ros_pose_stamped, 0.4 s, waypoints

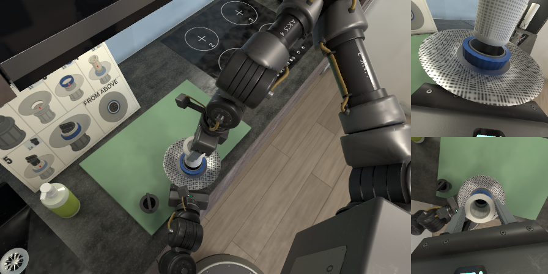R 436 -248 1105, 23 7 -97, 30 -95 0, 65. L 432 -244 947, 45 -86 -26, -89 -46 0, 66. Camera 305 58 1722, 17 -48 -86, -85 -52 12
right_pose: {position: {x: 0.4356, y: -0.2480, z: 1.1046}, orientation: {x: -0.981, y: -0.151, z: -0.122, w: 0.018}}
right_gripper: {position: 0.0648}
left_pose: {position: {x: 0.4322, y: -0.2441, z: 0.9467}, orientation: {x: 0.678, y: -0.412, z: 0.521, w: 0.316}}
left_gripper: {position: 0.0661}

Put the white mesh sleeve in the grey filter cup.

right_pose: {position: {x: 0.4352, y: -0.2472, z: 1.0816}, orientation: {x: -0.981, y: -0.151, z: -0.122, w: 0.017}}
right_gripper: {position: 0.0608}
left_pose: {position: {x: 0.4321, y: -0.2440, z: 0.9469}, orientation: {x: 0.678, y: -0.412, z: 0.521, w: 0.316}}
left_gripper: {position: 0.0497}
